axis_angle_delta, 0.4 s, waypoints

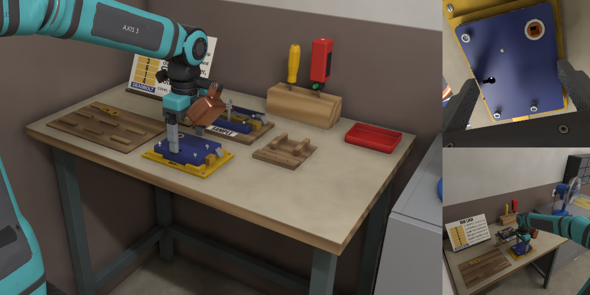R 511 -97 44, 0 0 -100, 99 -16 0, 90. Camera -406 -599 582, 80 36 -47, 41 -91 0

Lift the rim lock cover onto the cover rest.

position: 0.0 0.1 1.2; gripper: 10.8
